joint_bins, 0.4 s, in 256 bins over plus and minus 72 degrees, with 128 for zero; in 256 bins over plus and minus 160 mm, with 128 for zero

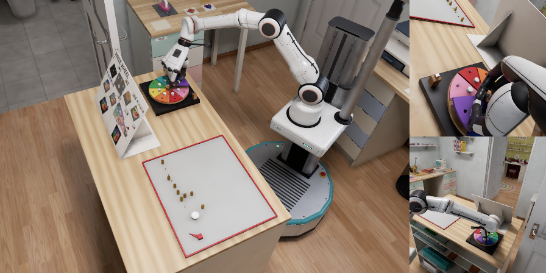R joints 76 39 76 20 80 -126, 355 -582 66, 4 0 -100, 99 16 4, 2, tips 24 49 155, 26 79 156, 9 64 89, -15 61 79, -31 59 72. Torso joints 464. Base. Camera 1360 394 1267, -52 -40 -75, -65 75 5

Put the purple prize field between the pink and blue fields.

128 129 128 129 127 128 0 128 128 128 128 128 128 128 128 128 128 128 128 128 128 128 128 128 128 128
